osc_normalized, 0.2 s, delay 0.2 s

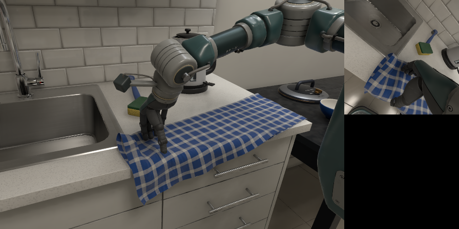R 446 198 25, -20 -3 -98, 98 6 -20, 85, tips 15 -4 124, 20 97 126, 4 96 125, -13 97 122, -28 98 106. Camera -32 381 354, 81 -39 -44, -41 -91 3

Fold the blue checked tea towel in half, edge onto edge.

[0.085, 0.031, -0.006, -0.001, 0.002, -0.056, -0.82, 0.000, 0.000, 0.000, 0.000, 0.000, 0.000, 0.000, 0.000, 0.000, 0.000, 0.000, 0.000, 0.000, 0.000, 0.000]
